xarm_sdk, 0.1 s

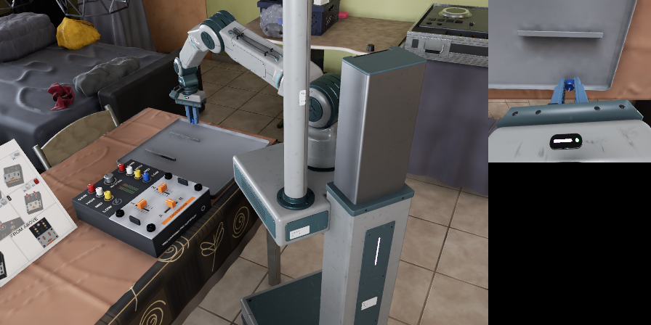R 687 197 40, 0 0 -100, 73 68 0, 16. Base. Camera -800 528 842, 78 -28 -56, -37 -93 -6
arm.set_servo_cartesian([687.0, 197.5, 39.9, 180.0, 0.0, 132.7])
arm.set_gripper_position(127)
base.move(0.0, 0.0, 0.0)

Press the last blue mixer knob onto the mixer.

arm.set_servo_cartesian([657.7, 219.2, 60.8, 180.0, 0.0, 139.2])
arm.set_gripper_position(3)
base.move(0.0, 0.1, 0.0)
